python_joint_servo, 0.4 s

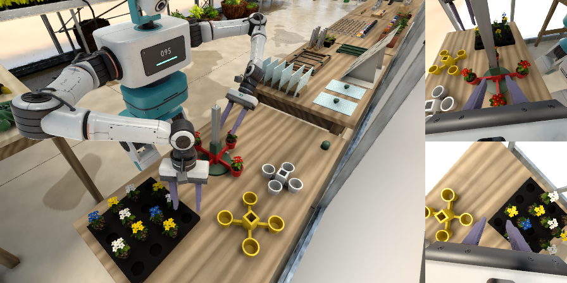R joints 104 46 -114 97 -92 78 105, 509 -288 148, 9 -14 -99, -82 -57 0, 58. L joints 99 57 -119 118 -58 34 -54, 388 75 154, 1 -71 -71, -100 -1 0, 54. Torso joints 324. Base. Camera 787 -501 749, -46 56 -69, 77 64 0
right.servo_j([1.812, 0.805, -1.984, 1.686, -1.598, 1.363, 1.827])
right.gripper.move(0.058)
left.servo_j([1.726, 0.996, -2.074, 2.060, -1.011, 0.585, -0.951])
left.gripper.move(0.054)
torso.move(0.324)
base.move(0.000, 0.000, 0.000)

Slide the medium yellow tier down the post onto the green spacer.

right.servo_j([1.742, 0.550, -2.008, 1.531, -1.765, 1.234, 1.640])
left.servo_j([1.731, 1.300, -2.030, 2.026, -0.898, 0.854, -1.235])
